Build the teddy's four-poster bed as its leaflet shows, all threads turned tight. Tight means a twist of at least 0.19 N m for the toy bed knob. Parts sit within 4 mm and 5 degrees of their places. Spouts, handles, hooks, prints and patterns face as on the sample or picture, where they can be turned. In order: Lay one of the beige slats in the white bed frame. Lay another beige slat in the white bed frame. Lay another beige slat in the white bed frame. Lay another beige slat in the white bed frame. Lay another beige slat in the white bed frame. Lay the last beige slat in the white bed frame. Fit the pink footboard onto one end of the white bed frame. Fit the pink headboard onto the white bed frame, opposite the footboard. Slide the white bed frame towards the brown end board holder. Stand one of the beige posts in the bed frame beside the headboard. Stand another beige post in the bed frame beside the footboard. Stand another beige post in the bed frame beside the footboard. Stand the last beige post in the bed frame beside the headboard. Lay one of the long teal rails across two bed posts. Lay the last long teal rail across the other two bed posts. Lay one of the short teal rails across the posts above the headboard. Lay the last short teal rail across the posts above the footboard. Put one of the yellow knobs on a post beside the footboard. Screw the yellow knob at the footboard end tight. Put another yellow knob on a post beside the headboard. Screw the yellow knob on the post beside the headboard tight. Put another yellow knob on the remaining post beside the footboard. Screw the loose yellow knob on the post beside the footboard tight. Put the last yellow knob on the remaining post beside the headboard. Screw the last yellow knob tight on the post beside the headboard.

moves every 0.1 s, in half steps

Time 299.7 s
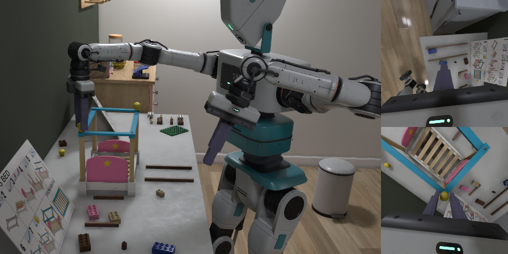C519 R411624596500600500558500418027e463563650 L515606495466594497407465491000e612558496

hold
hold
R500500500500508500500
R500500500500548500500
R500500500500588500500e502490496
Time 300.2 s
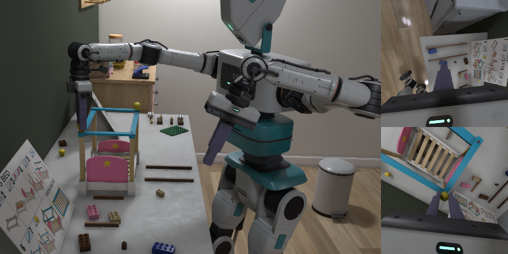C519 R411624596500600500536500407026e463563650 L515606495466594497407466491000e612558496

R502500499500606500500
R502500499500612500500
R499500498500612500500
R499500498499612498500
R499500498500612500500
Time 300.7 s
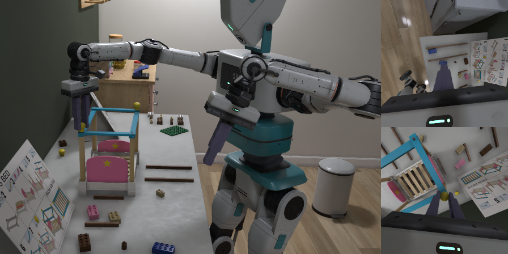C519 R410624596500600500438500422026e464562649 L515606495466594497407466491000e612558496

R500500500500612500500
R500500500500612500500
R500500500500612500500
R499500498500612500500
R499500498500612500500
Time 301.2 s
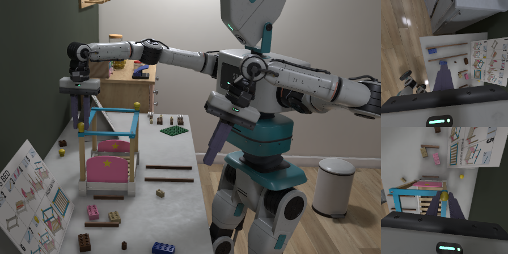C519 R410624596500600500400500504026e464562648 L515606495466594497407465491000e612558496

R498500501500612500500
R498500501500610500500
R498502501500612500500
R500502500500612500500
R501502502500612500500
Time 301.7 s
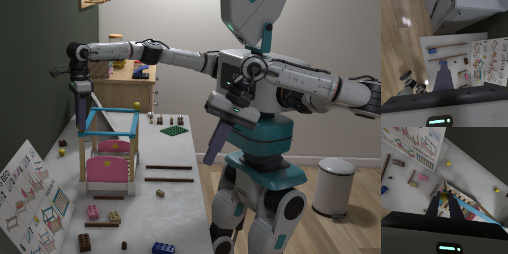C519 R410624596500600500463500593026e464561647 L515606495466594497407465491000e612558496

R499502503500612500500e502490503
R499502503500612500500
R500502500500612500500
R500502500500612500500
R501502502500612500500
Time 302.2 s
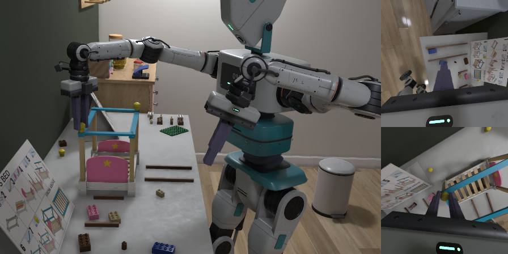C519 R410624596500600500562500578026e465560648 L515606495466594497407465491000e612558496

R501502502500610500500
R501502502500610500500
R500502500500612500500
R500502500500612500500
R502502499500612500500
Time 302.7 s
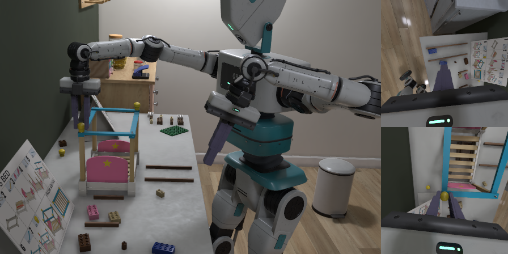C519 R410624596500600500599500486026e465559648 L516606495466594497407465491000e612558496

R500502500500604500500
R500502500500566500500
R500502500500524500500
hold
hold
R500502500500500500510
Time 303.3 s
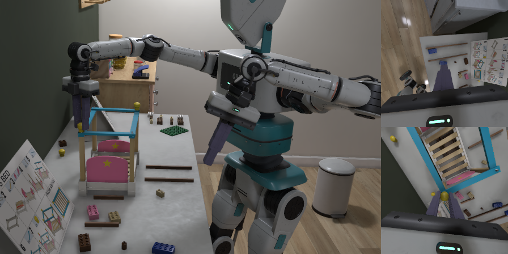C519 R411624596500600500586500449026e465558649 L516606495466594497407465491000e612558496

R500502500500500500509
hold
hold
R500498500500492500500
R498498501500454500500 L497500507500504500500
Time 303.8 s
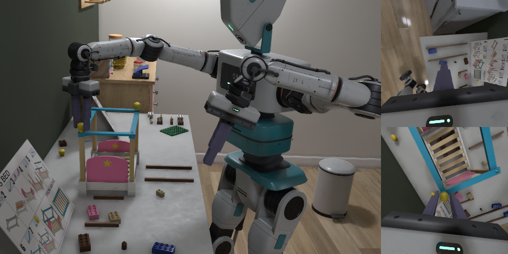C519 R411624596500600500587500451035e465558649 L515606495466594497407466491000e612558496

R497500499500412500500 L492502517498510501500
R499500498500392500500 L485504533498518504500
R500500500500388500500 L477506547497524507500
R500500500500388500500 L471508557495530508500
R497500499500388500500 L467508565495536508500
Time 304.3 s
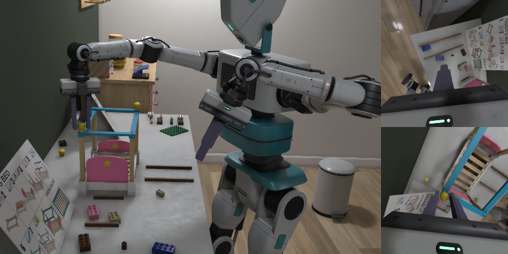C519 R410624596500600500586500551035e464560649 L510608507461592502409461513000e610558496

R499500498500388500500 L466508567495538508500e477488500
R499500498500388500500 L467508569495538508500e472486500
R499500498500388500500 L469506568495536508500e474488499
R499500498500388500500 L469508568495536508500
R499500498500390500500 L467508569495538508500
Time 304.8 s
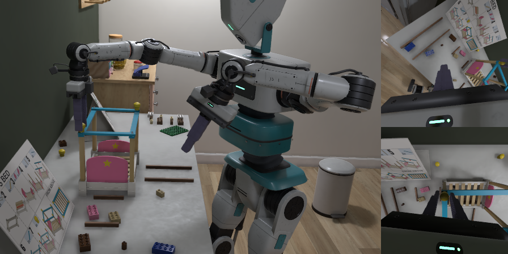C519 R410624596500600500499500600035e465561647 L501610525457590511422457545000e602555495

R501500497498390501500 L467508569495538508500
R502502499498388501500 L469508568495536510500
R500500500500388500500 L469508568494536513500e464494503
R500500500500388500500 L466508567494534513500e461490505
R502500499500388500500 L466508567492534514500e461492505
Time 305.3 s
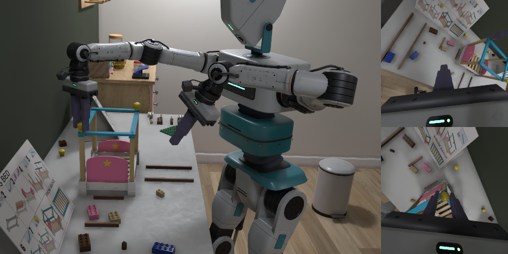C519 R410624596500600500413500550035e464562648 L492612544454586521446454571000e591553496

R500500500500388500500 L466506567493534516500
R502500499500388500500 L469506568493534516500
R503500501500388500500 L468506566493534516500
R501500502500388500500e500494504 L469506568492534517500e452498510
R501500502500388500500 L469506568492534517500e453494515
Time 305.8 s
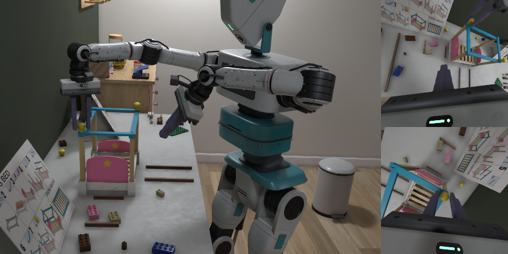C519 R410624596500600500414500449035e464562649 L483614562450581530479455587000e579552498

R502498499500390500500 L469508568493534516500
R501500502500390500500 L468508566493532516500
R501502502500388500500 L468508566492532517500
R501500502500388500500 L469506568490532518500
R499500503500388500500 L468506566491532520500e451504523
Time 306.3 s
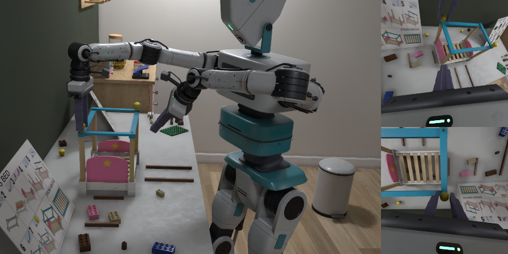C519 R411624596500600500500500400035e463562650 L474616581449576539513462592000e564554503

R498500501500388500500 L468506566492530521500
R498500501502396499465 L468506566490528522500
R500500500502434499500 L469506568490528522500
R500500500500484500500 L468506566491530524500
R500500500500544500500 L468506566491530524500e456508531
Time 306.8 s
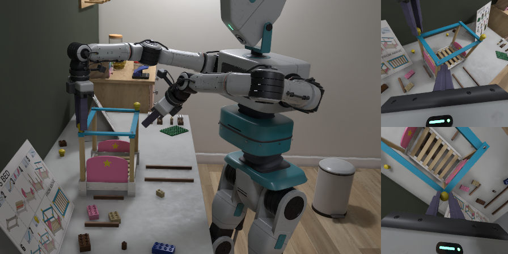C519 R411624596500600500552500415026e463563649 L465618599446569547545477586000e551556510

R502500499500590500500 L468506566490528522500
R502500499500608500500 L469506568490528522500
R499500498500610500500 L469506568490528522500
R499500498500612500500 L469510561492526521500
R499500498500612500500 L472514554494520518500
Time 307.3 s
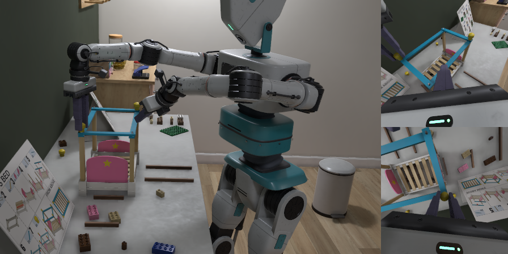C519 R411624596500600500456500410026e464563649 L456621617446563555569495573000e539560521

R500500500500612500500 L477520542496514512500
R500500500500612500500 L479524531497508507500
R500500500500612500500e502490496 L482524520499504503500
R499500498502612499500 L489522513
R499500498502612499500 L494516506
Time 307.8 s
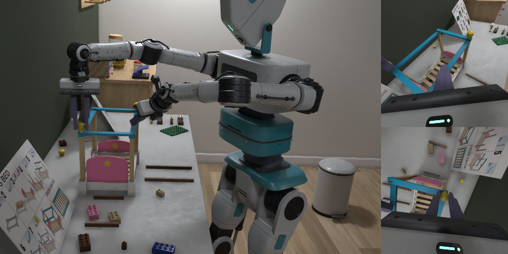C519 R410624596500600500400500494026e464561648 L452627624446562558573500568000e533565527

R500500500500612500500 L497510502e498496504
R499500503500612500500 L498508501e498496504
R499500503500612500500 L500506500
R500502500502612499500
R500500500502612499500
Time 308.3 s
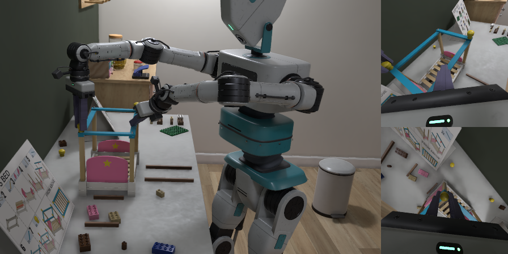C519 R410624596500600500445500583026e464561648 L451627624446561558573500568000e532565528

R501500502500612500500
R499500503500610500500
R499502503499610498500
R501502502499612498500
R501502502500612500500
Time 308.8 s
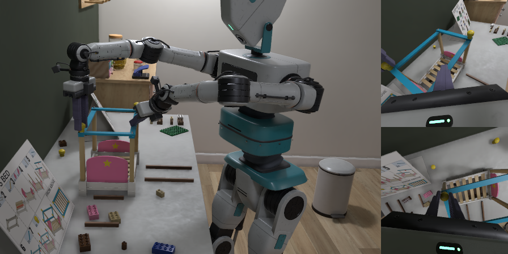C519 R410624596500600500544500590026e464560648 L451627624446561558573500569000e532565528

R501502502500612500500
R500502500499612498500
R500502500499612498500
R502502499500612500500
R502502499500612500500
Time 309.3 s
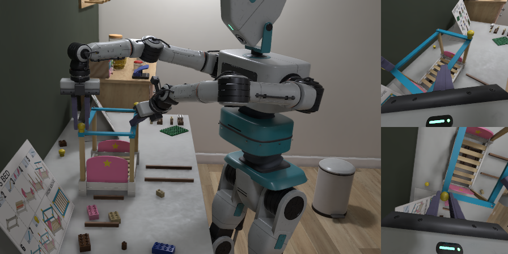C519 R410624596500600500599500517026e465559648 L451627624446561558573500569000e532565528

R500502500500612500500
R500502500500604500500
R500502500500566500500
hold
hold
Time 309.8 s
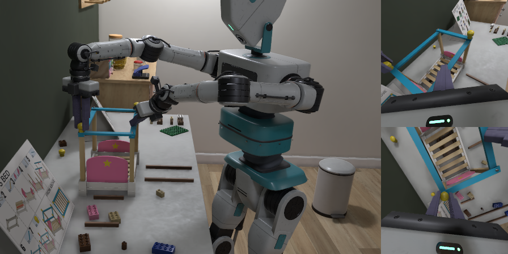C519 R411624596500600500586500449026e465558648 L451627624446561558573500569000e532565528

R500502500500500500500
hold
hold
R498502501500500500510
R498502501500500500509
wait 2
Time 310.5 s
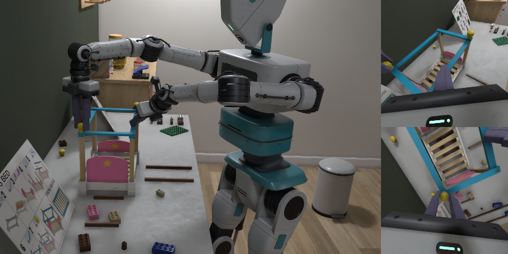C519 R411624597500600500586500449036e465558649 L451627624446561558573500569000e532565528

R499500498500492500500
R499498498500454500500
R499500498500414500500
R498500501500396500500
R498500501500394500500
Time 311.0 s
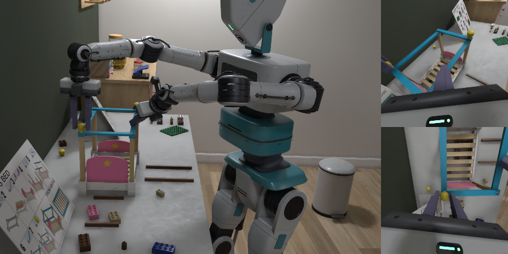C519 R410624596500600500600500499035e464559649 L451627624446561558573500569000e532565528

R497500499500392500500
R497502499500392500500e501500495
R499502498500392500500
R499500498500392500500
R499500498500390500500
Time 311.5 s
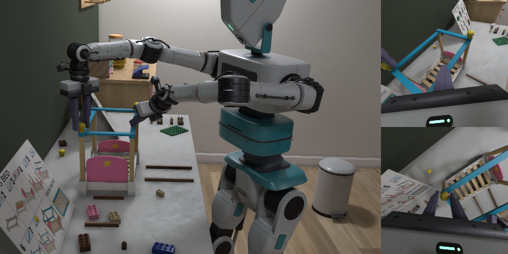C519 R410624596500600500554500584035e465560648 L451627624446561558573500569000e532565528

R499500498500390500500
R499500498500392500500
R499500498500392500500
R499502498500392500500
R500502500500392500500
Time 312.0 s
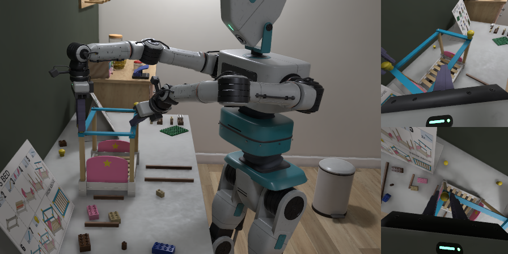C519 R410624596500600500456500590035e464561647 L451627624446561558573500569000e532565528

R500500500500392500500
R500500500500392500500
R502502499499392498500
R502502499500392500500
R500500500500392500500
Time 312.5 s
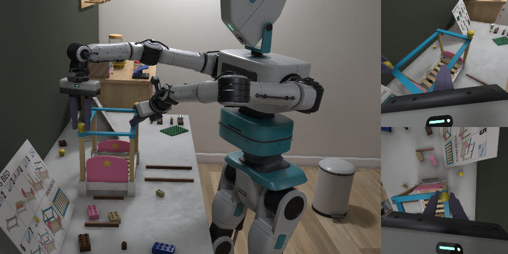C519 R410624596500600500401500511035e464562648 L451627624446561558573500569000e532565528

R500498500500392500500
R501500502500392500500
R503502501500390500500
R501502502500390500500
R500500500500400500500
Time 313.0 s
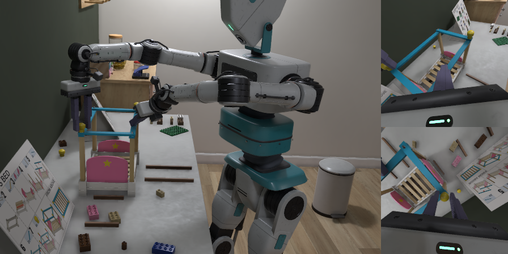C519 R411624596499600500439499421035e463563650 L451627624446561558573500568000e532565528

R500500500502438499500
R500500500502478499500
R500500500500496500500
R498500501500500500465
R498500501
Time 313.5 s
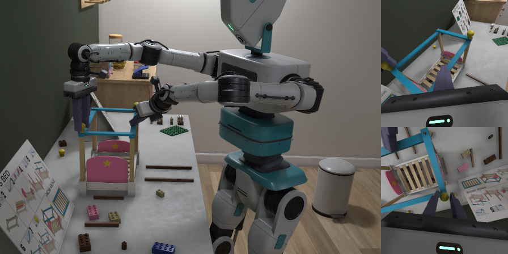C519 R411624596500600500463500407035e463563649 L451627624446561558573500569000e532565528

hold
hold
hold
hold
R500502500500508500500
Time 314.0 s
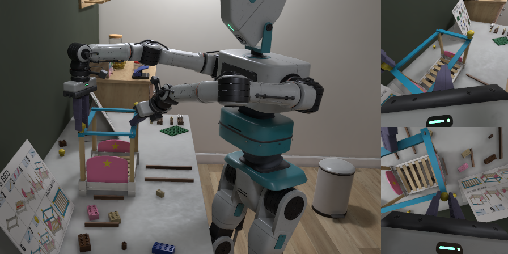C519 R411624596500600500463500407026e464563649 L451627624446561558573500569000e532565528

R500502500500544500500e501494502
R499502498500582500500
R499502498500600500500
R499504498500604500500
R497504499500604500500
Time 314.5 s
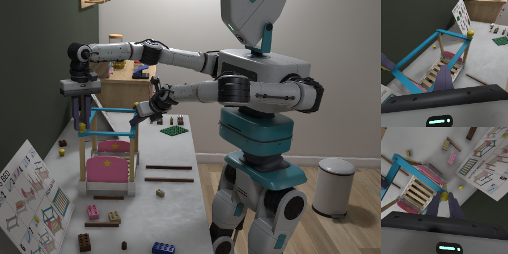C519 R411624596500600500412500453026e464562648 L451627624446561558573500569000e532565528

R497504499500604500500
R497504499500606500500
R498504501500598500500
R498504501500562500500
hold
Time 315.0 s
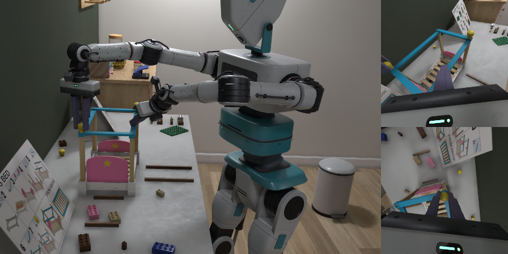C519 R410624596500600500406500535026e464562648 L451627624446561558573500569000e532565528

hold
hold
R500504500500540500500
R498504501500582500500
R498504501500598500500
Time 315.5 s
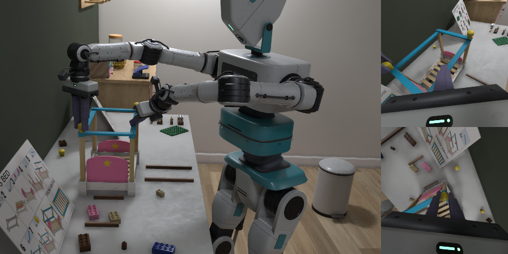C519 R410624596500600500422500563026e464562648 L451627624446561558573500569000e532565528

R498504501500598500500e501494497
R498504501500598500500
R498504501500598500500
R498504501500600500500
R498504501500592500500
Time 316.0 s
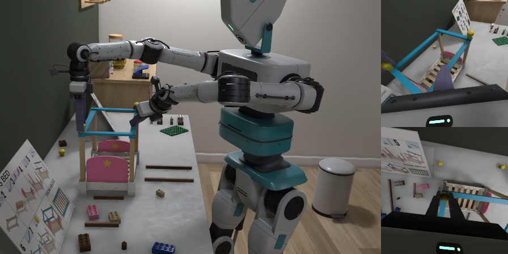C519 R410624596500600500503500600026e464561648 L451627624446561558573500569000e532565528

R500504500500558500500
R500504500
hold
hold
R498504501499540498500
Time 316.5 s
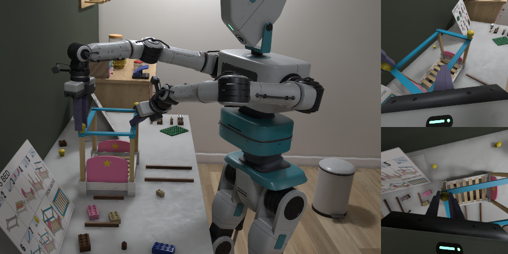C519 R410624596499600500529500596026e464560648 L451627624446561558573500569000e532565528

R498504501499582498500
R500504500500598500500
R502504499500598500500
R500504500499598498500
R500504500499600498500
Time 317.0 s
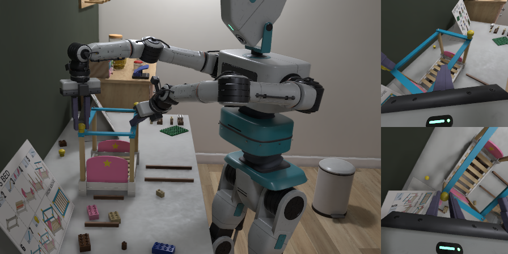C519 R410624596500600500591500542026e464560648 L451627624446561558573500569000e532565528

R502504499500600500500
R502504499500592500500e502492499
R500504500499558498500
hold
hold
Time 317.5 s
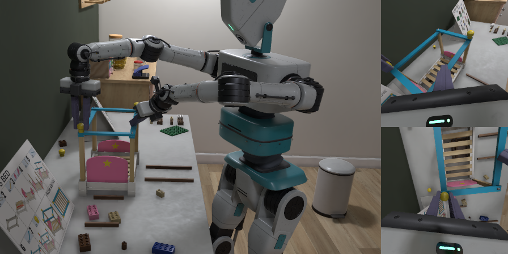C519 R410624597500600500598500480026e465559648 L451627624446561558573500569000e532565528

hold
R502502499
R502502499500498500510
R500502500500498500509
hold
hold
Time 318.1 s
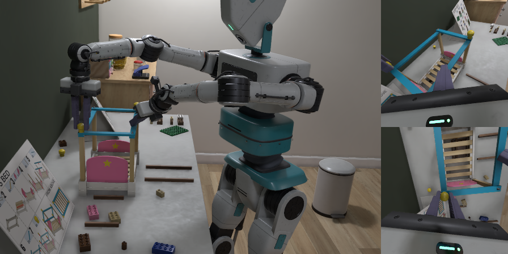C519 R410624597500600500598500481034e465558649 L451627624446561558573500569000e532565528

R499500498
hold
R500500500500492500500
R500500500500458500500
R497500499500422500500
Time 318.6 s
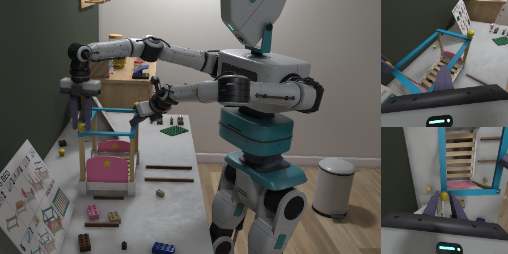C519 R410624596500600500600500494035e465558649 L451627624446561558573500569000e532565528

R497500499500404500500
R500502500500400500500
R498500501500400500500
R497500499502400499500
R498500497500400500500
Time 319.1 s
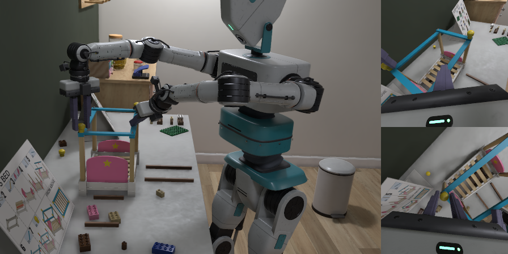C519 R410624596500600500565500576035e464560648 L451627624446561558573500569000e532565528

R499502498500400500500
R500500500500402500500
R500500500500402500500
R499500498500400500500
R499502498500400500500
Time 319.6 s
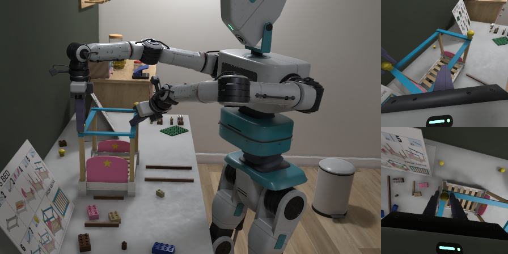C519 R410624596500600500478500598035e464561647 L451627624446561558573500569000e532565528

R499502498500400500500
R502500499500408500500
R502500499500442500500
hold
hold
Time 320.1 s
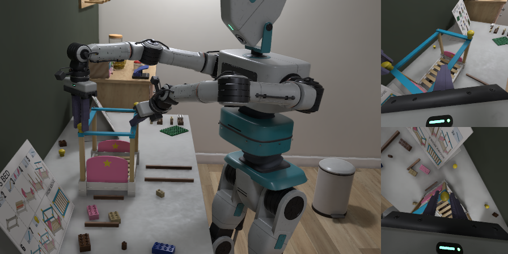C519 R410624596500600500425500566035e464562648 L451627624446561558573500569000e532565528

R500500500500500500465
hold
R498500501
hold
hold
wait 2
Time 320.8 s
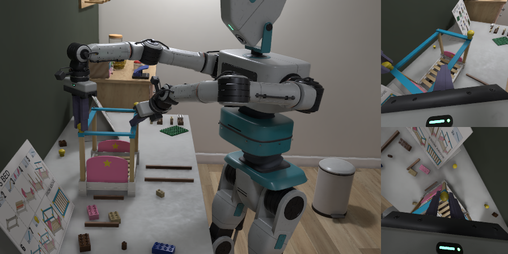C519 R410624596500600500425500566027e464562648 L451627624446561558573500569000e532565528

hold
hold
R499502498
R499504498
R500504500500502500500
hold
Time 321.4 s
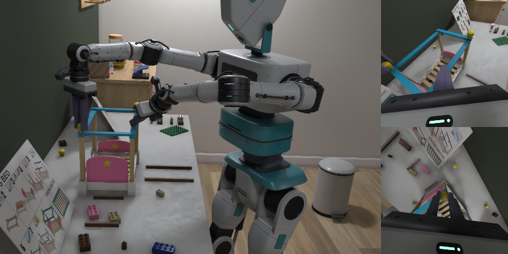C519 R410624596500600500425500566026e464562647 L451627624446561558573500569000e532565528

hold
R499504498500532500500
R499504498500564500500
R500504500500578500500e502492499
R500504500500580500500
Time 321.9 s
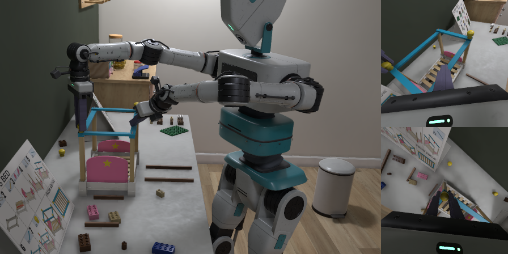C519 R410624596500600500454500589026e464561647 L451627624446561558573500569000e532565528

R500504500500580500500
R500504500500576500500
R500504500500550500500
hold
hold
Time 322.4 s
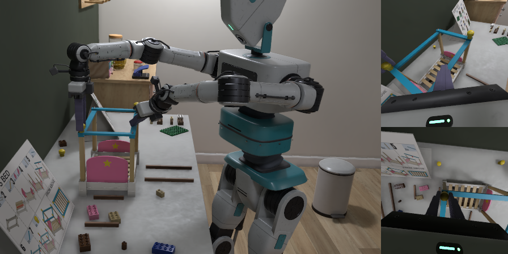C519 R410624596500600500500500600026e465560647 L451627624446561558573500569000e532565528

hold
hold
R499502498499504498511
L501504497
L502500499
R500500500500504500500 L500498500
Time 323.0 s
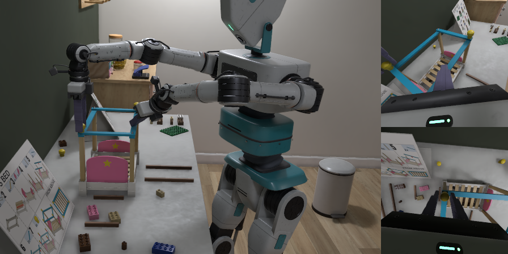C519 R410625596500600500502500600037e465561647 L451627624446562557573500569000e532565528

L500494500
L500494500
L500498500
hold
hold
R500492500 L502494496
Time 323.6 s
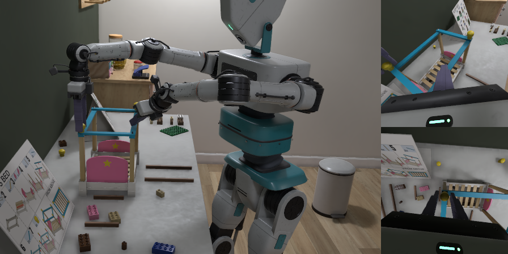C519 R410624596500600500503500600037e465561647 L451626624446562557573500569000e532565528

R500484500 L506488491
R500468504498498501500 L515478482500498500500
R499458514498496501511 L523470472499496498500
R495454538497490502500 L531468455500492496500
R492460561497484502500 L537472438501488490500
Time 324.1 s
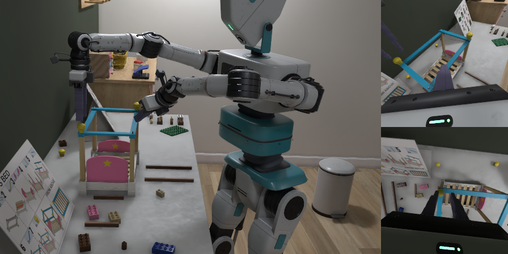C519 R409616600499600499499501600038e464556652 L456620617445563555570499571000e538560522

R488470584496478505500 L541480421502482485500
R487480599494474506500 L544486410502476480500e562472451
R485490607492472507500 L545492405502474480500e565474453
R486496609492472507500 L547494404501474478500e567478457
R486498609494472506500 L546494402501474478500e570486457
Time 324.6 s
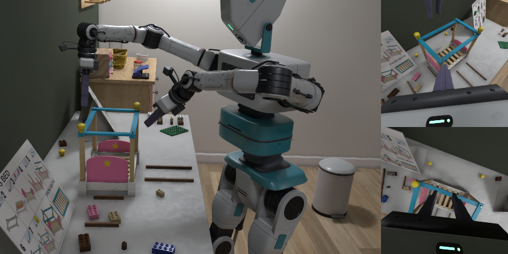C519 R405611629493599491473507596048e463552684 L469616591445571544550486585000e555553508

R487500606494472506500 L545492400501474478500e570490462
R486500597494474506500 L545492400501472478500e571492466
R489500582496478505500 L548494401501472478500e571494471
R493500558498484504500 L548494401501472478500e572496475
R496500535499492503500 L548494401501472478500e569498479
